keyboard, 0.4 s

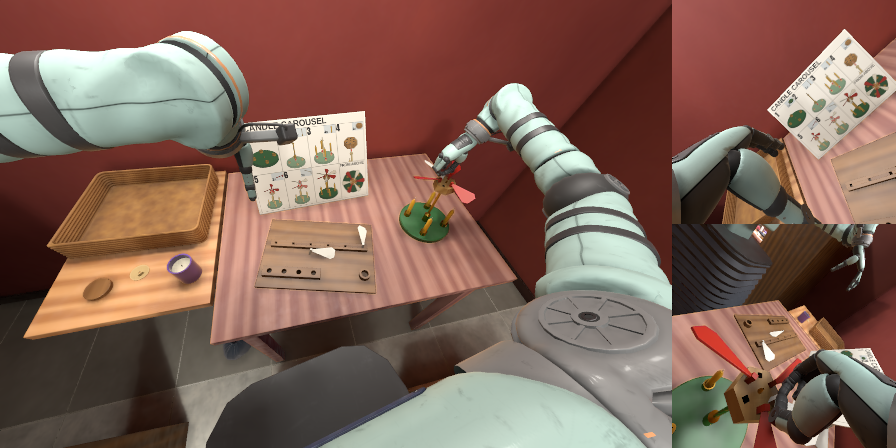R 317 410 492, 0 100 0, -96 0 -29, 0, tips 15 34 89, 17 42 90, 5 36 61. L -144 270 306, 0 100 0, 35 0 -94, 81, tips 13 10 103, 18 -89 104, 3 -90 105. Camera 605, 3 80 60, 100 -4 0

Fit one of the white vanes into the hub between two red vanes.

R> d1 f11 s1 thumb 0 2 -1 index 0 -2 -1 middle 0 0 -3 L> a1 s1
